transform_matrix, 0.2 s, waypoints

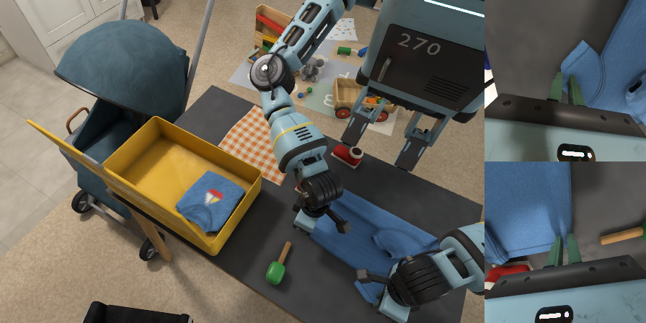R 500 -94 14, 0 0 -100, 100 2 0, 10. L 578 144 15, 0 0 -100, -100 -1 0, 12. Base. Camera 872 -65 806, -48 -30 -82, -54 84 0
right matrix: -0.015 1.000 0.005 0.500 1.000 0.015 0.000 -0.094 0.000 0.005 -1.000 0.014; gripper: 0.010
left matrix: 0.015 -1.000 0.003 0.578 -1.000 -0.015 0.002 0.144 -0.002 -0.003 -1.000 0.015; gripper: 0.012
base: 0.000 0.000 0.000

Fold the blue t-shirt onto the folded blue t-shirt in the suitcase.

right matrix: -0.015 1.000 0.005 0.496 1.000 0.015 0.000 -0.095 0.000 0.005 -1.000 0.012; gripper: 0.009
left matrix: 0.014 -1.000 0.002 0.574 -1.000 -0.014 0.002 0.144 -0.002 -0.002 -1.000 0.014; gripper: 0.010
